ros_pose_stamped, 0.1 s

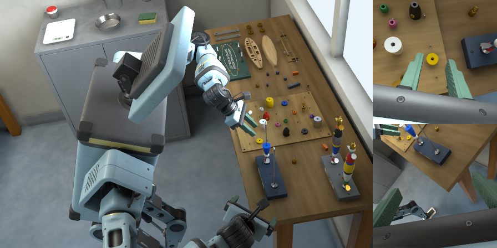R 418 -277 1070, 27 75 -60, 83 -50 -26, 110. L 453 170 942, 61 -15 -78, -25 -97 -1, 35. Base. Camera 392 -972 2126, -12 71 -70, 99 1 -15
right_pose: {position: {x: 0.4185, y: -0.2766, z: 1.0705}, orientation: {x: -0.806, y: -0.390, z: -0.317, w: 0.313}}
right_gripper: {position: 0.1100}
left_pose: {position: {x: 0.4529, y: 0.1702, z: 0.9416}, orientation: {x: 0.936, y: -0.122, z: 0.329, w: 0.036}}
left_gripper: {position: 0.0353}
base: {forward: 0.0000, left: 0.0000, turn_left: 0.000}

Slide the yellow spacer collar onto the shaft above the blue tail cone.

right_pose: {position: {x: 0.4184, y: -0.2763, z: 1.0708}, orientation: {x: -0.806, y: -0.390, z: -0.317, w: 0.313}}
left_pose: {position: {x: 0.4598, y: 0.1681, z: 0.9306}, orientation: {x: 0.936, y: -0.122, z: 0.329, w: 0.035}}
base: {forward: 0.0000, left: 0.0002, turn_left: 0.000}
